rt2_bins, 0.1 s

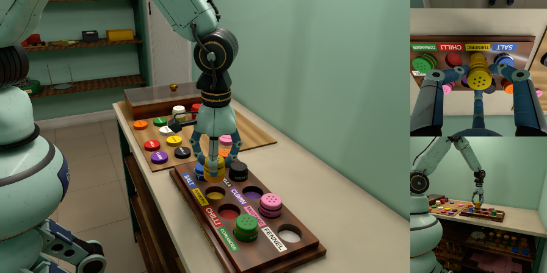R 390 -250 114, 1 1 -100, 50 87 1, 41, tips 0 -28 146, 26 14 146, -25 14 146. Base. Camera 136 -768 494, 36 81 -47, 91 -40 0

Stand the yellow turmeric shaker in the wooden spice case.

0 128 128 128 128 128 128 208 128 128 128 128 128 128 128 128 128 128 128 128
